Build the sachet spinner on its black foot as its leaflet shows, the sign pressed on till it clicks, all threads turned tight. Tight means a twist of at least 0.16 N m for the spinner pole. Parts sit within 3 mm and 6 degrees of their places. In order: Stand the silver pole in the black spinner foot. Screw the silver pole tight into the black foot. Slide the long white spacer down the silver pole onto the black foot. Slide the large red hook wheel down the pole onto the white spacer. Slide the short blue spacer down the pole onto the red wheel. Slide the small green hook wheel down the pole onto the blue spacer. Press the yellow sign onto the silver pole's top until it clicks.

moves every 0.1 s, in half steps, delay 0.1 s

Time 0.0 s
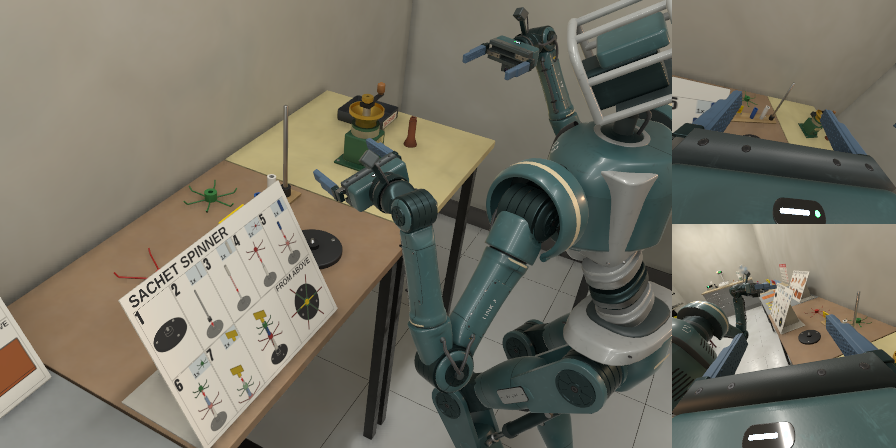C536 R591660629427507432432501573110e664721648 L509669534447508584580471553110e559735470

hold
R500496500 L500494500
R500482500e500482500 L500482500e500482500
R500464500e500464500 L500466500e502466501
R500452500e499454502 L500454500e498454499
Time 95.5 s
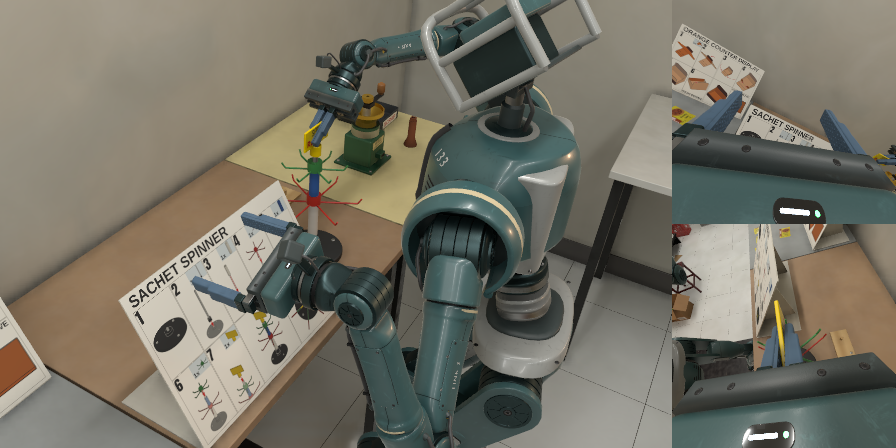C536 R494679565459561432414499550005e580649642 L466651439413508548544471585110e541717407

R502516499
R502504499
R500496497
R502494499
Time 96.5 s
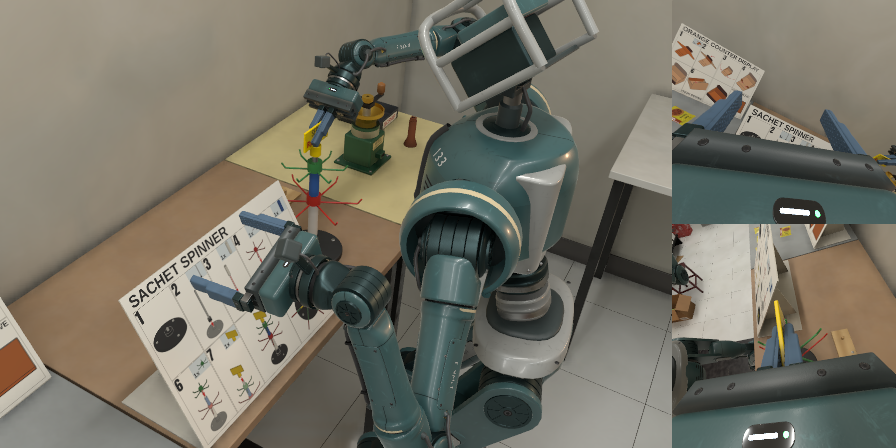C536 R494680565460561431414500550004e580649642 L466651440413508548544471585110e540717407

hold
hold
hold
hold
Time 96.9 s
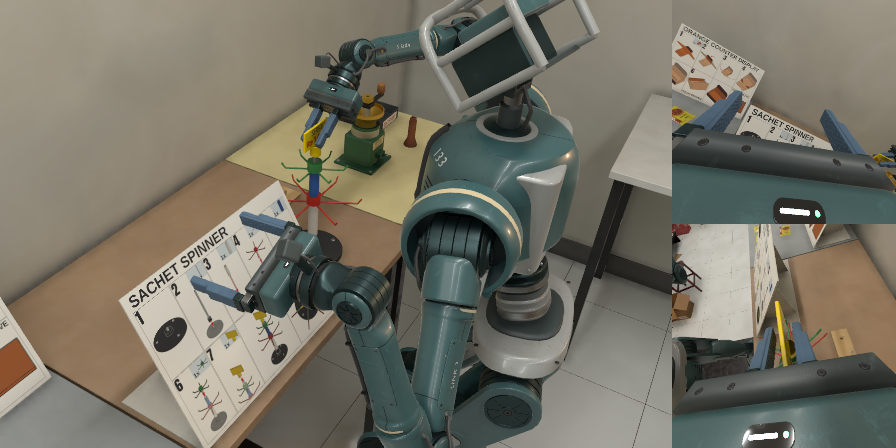C536 R494679565460562432414499550024e580649642 L466651439413508548544471585110e540717407

R501498502
R506490510
R514480523
R522468536
R527458545
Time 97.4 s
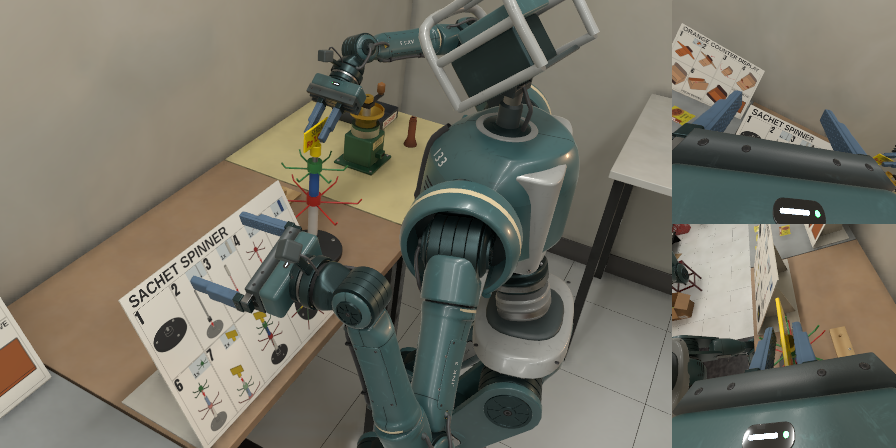C536 R496676568460562432414500550024e582649642 L466651439413508548544471585110e540717407

R530454548
R528452549
R528456547
R525460542
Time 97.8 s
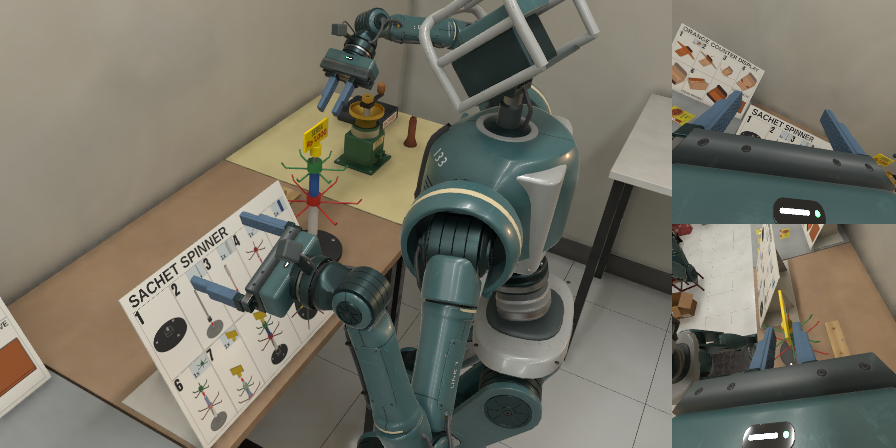C536 R502667577460562432414499550024e592650643 L466651439413508548544471585110e540717407

R520470530
R511482519
R505490509
hold
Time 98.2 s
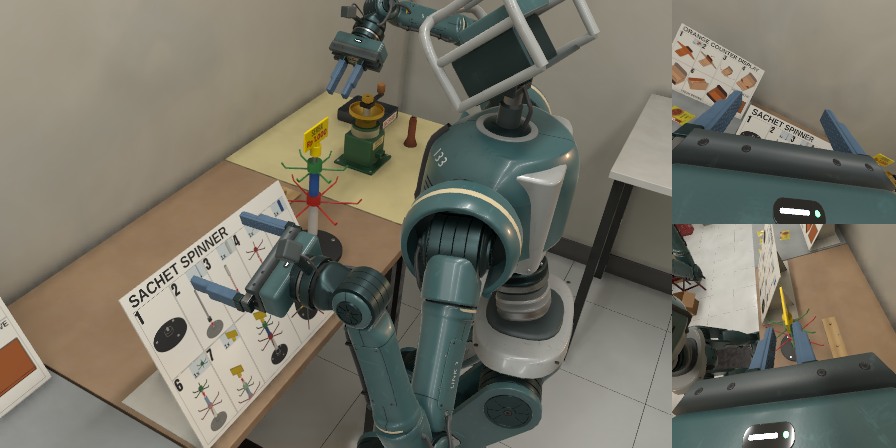C536 R506660585460562432414499550024e596651643 L466651439413508548544471585110e540717407

R500500500
hold
hold
hold
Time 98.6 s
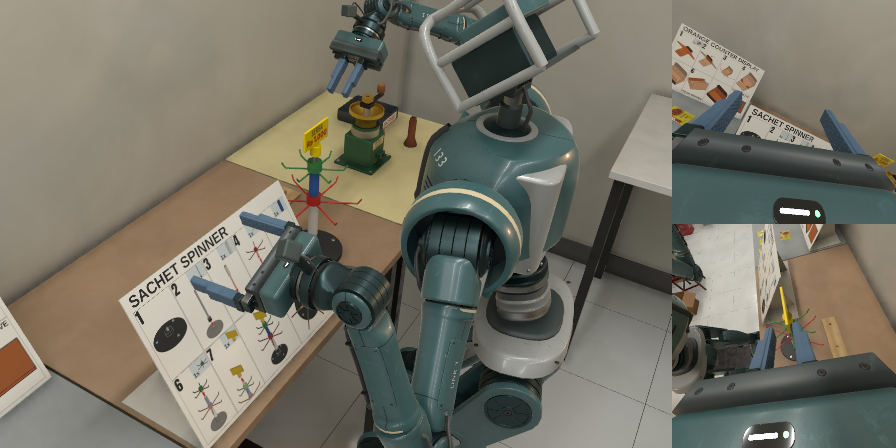C536 R506660585460562432414499550024e596651643 L466651439413508548544471585110e540717407

hold
hold
hold
hold
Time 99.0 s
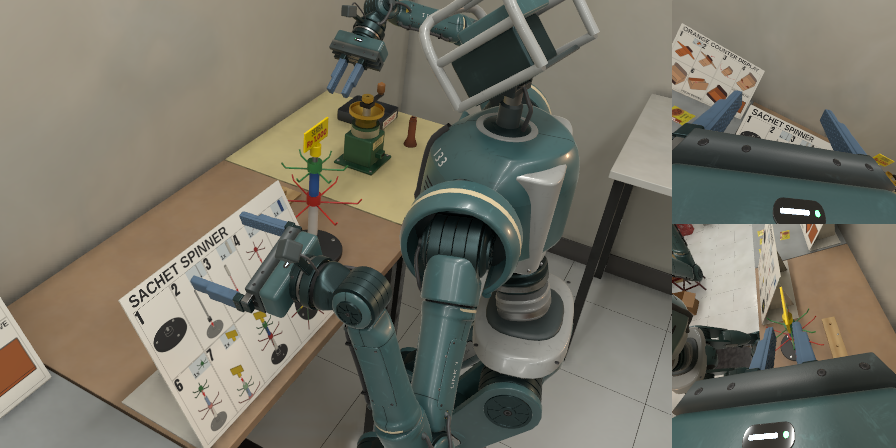C536 R506660585460562432414499550024e596651643 L466651439413508548544471585110e540717407

done
